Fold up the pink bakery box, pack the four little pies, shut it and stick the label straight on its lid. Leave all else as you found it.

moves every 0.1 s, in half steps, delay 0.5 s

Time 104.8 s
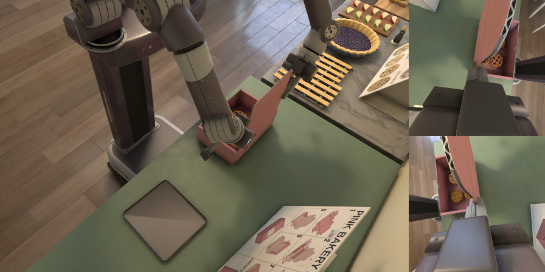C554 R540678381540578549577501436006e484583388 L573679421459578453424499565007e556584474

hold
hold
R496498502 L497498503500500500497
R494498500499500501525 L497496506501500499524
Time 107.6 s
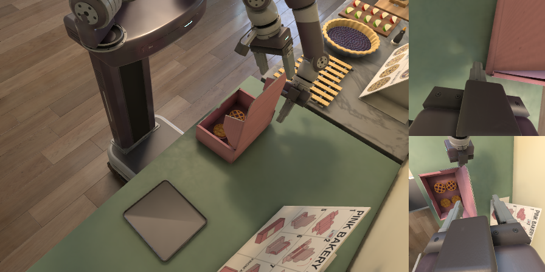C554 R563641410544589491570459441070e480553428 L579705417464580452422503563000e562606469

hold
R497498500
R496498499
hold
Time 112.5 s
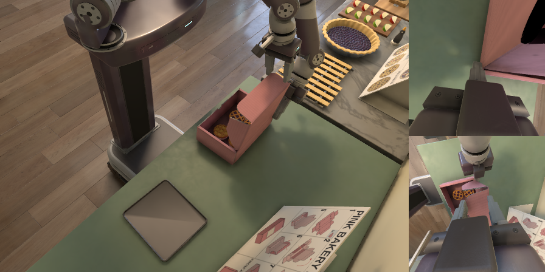C554 R564658422519598498575484436048e495565430 L575705421464580452422503563000e561603470

R504502498500500500500 L501502499
hold
hold
L497498503500500500500
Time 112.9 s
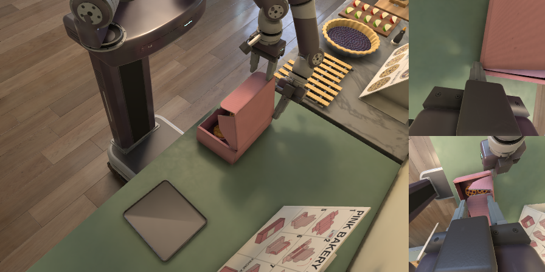C554 R552665433505600498576495435047e496567435 L575705421465580452422503563000e562604470

hold
hold
hold
R500486494503498497500
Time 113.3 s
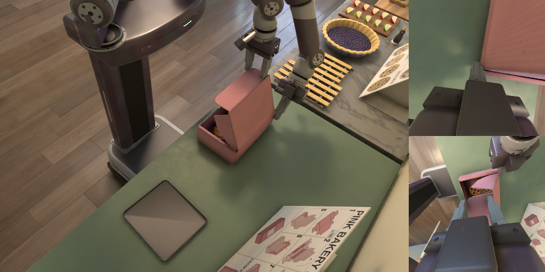C554 R552666434505600497575494434047e495566436 L576705420464580452422503563000e562604470

R502458491504496490500
R512428484504494474500
R522414476501494463517 L494496500
R528430472499496469500
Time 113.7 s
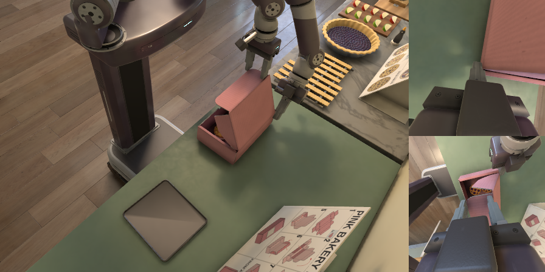C554 R552666434505600497575495435047e495566436 L576705420465580452422503562000e562604470

R531460472498498482500
R523484481498500490500
R510496492
R499498499
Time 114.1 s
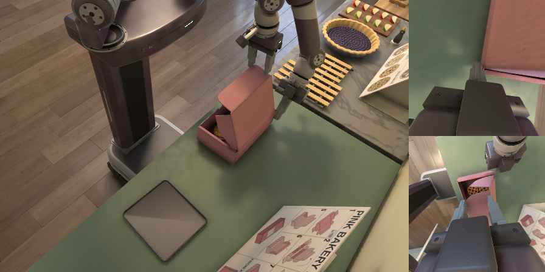C554 R555655431518598500576486437048e486557434 L576705420464580452422503563000e562603470

hold
hold
hold
hold
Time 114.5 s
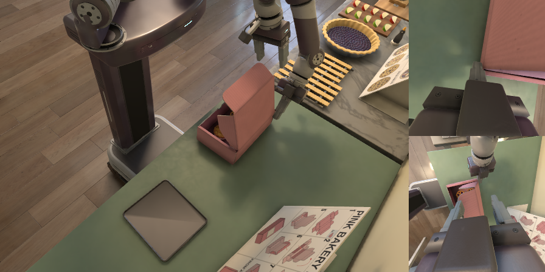C554 R560648426530595499574476438065e484556432 L576705420464580452422503563000e562603470

R518524486499500510500
R531548474501500520505
R519560482502502521500
R494560503502502518500
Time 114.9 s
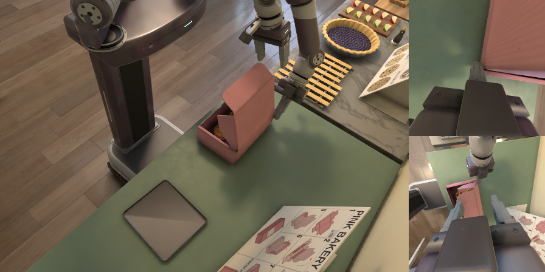C554 R560648426530595498574475438065e484555432 L576705420464580452422503563000e562603470

R469554523501502520500
R455550532501500523500
R449554538502500521500
R449558538502500518500
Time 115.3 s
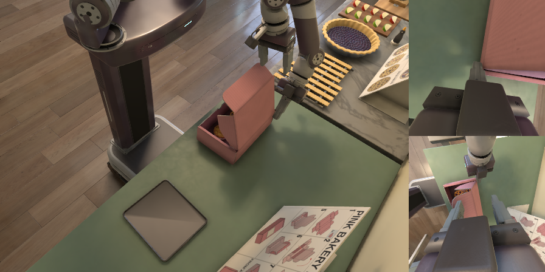C554 R563652424523597499576481438070e491561431 L576705420465580452422503563000e561603470

R452556535
R456552533500500503478
R466534526
R473518518
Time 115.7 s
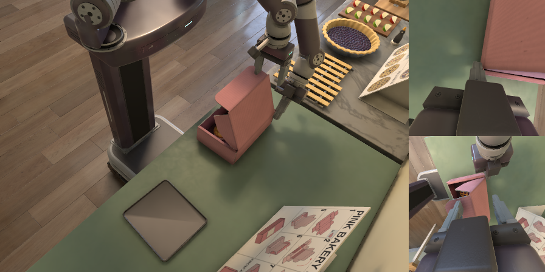C554 R558666428505600500577496437070e499570432 L576705421464580452422503563000e561603470

R483506509
hold
hold
hold
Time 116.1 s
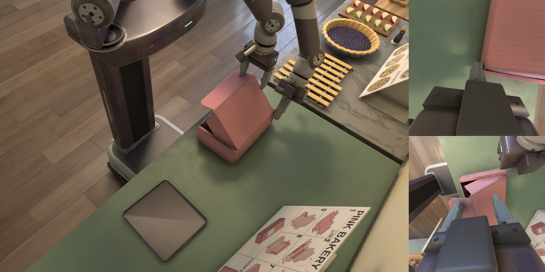C554 R549678435499600501577502436070e499572436 L576705420464580452422503563000e562603470

hold
hold
R500520497 L499498499
R503538494499502499518 L498500496
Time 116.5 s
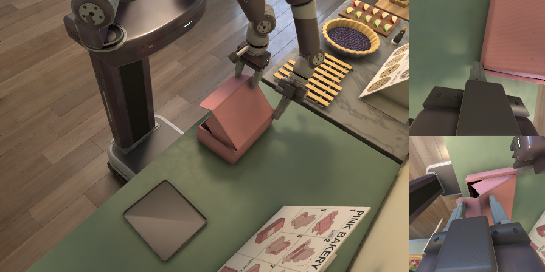C554 R547679437499600501577502437049e499572437 L576705420464580452422503563000e562603470

R508542488
R511538488500500500503
R511530488
R508522491499500499496
R504516496
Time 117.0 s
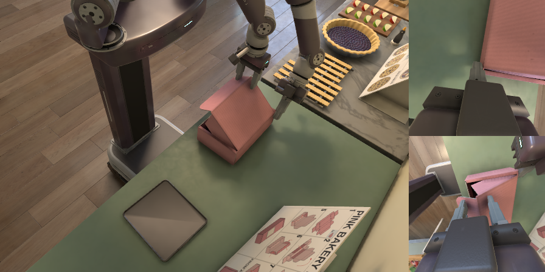C554 R547683437499600501577501436067e501575436 L576705420464580452422503563000e562604470

R500516497499500499496
R497516500
R496520502500500500503
R490526505
